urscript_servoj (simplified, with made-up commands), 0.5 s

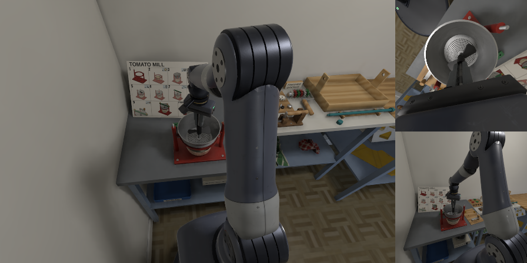R joints -3 35 86 0 59 38, 517 22 203, 0 0 -100, 58 81 0, 9. Torso joints 577. Base. Head -12 51. Camera 16 138 777, 62 -13 -78, -21 -98 0
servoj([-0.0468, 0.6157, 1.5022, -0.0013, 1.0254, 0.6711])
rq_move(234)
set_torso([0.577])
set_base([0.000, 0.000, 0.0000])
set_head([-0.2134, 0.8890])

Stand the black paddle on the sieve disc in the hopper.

servoj([-0.0479, 0.6254, 1.5066, -0.0017, 1.0124, 0.6813])
rq_move(255)
set_head([-0.2109, 0.8890])
